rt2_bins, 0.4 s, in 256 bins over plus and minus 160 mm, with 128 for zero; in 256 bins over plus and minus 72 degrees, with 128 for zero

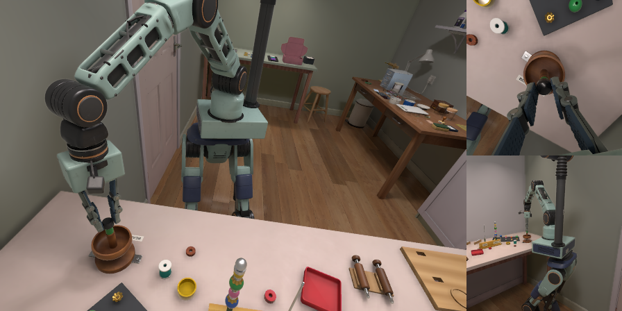R 498 -363 930, 0 0 -100, 55 -84 0, 25. Base. Camera 915 -210 1389, -80 24 -55, 21 97 13

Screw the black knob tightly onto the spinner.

0 129 128 128 128 128 112 226 128 128 128
